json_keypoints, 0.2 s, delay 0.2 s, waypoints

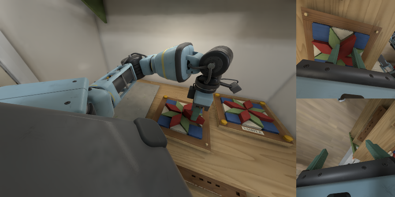R 411 -132 1062, 0 0 -100, 0 100 0, 110. L 458 270 899, 1 0 -100, -71 -70 0, 35. Base. Head 68 39. Camera 181 80 1201, 29 72 -63, 93 -37 0
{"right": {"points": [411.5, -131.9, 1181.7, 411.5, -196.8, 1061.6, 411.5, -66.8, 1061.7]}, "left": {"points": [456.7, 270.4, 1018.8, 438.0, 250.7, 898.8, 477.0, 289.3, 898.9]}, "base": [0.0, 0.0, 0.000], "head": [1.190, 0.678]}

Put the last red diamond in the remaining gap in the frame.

{"right": {"points": [411.5, -131.9, 1181.6, 411.5, -196.8, 1061.6, 411.5, -66.8, 1061.6]}, "left": {"points": [456.7, 270.4, 996.8, 450.4, 263.0, 876.8, 464.6, 277.0, 876.8]}, "base": [-0.2, 0.2, 0.000], "head": [1.188, 0.677]}
